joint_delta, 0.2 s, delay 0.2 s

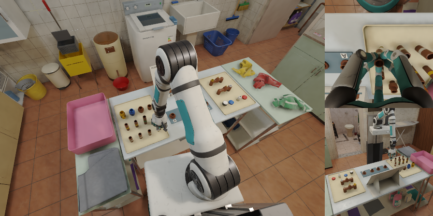R joints -13 47 119 0 14 -34, 471 96 88, 0 0 -100, 69 73 0, 19, tips 0 -17 146, 17 -5 146, 11 15 147, -11 14 147, -15 -5 146. Torso joints 863. Base. Camera 13 174 978, 56 -12 -82, -20 -98 0

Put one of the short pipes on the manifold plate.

R602449493500560399485t500514492i479506487m486482486r514482487l519507488 B500500500
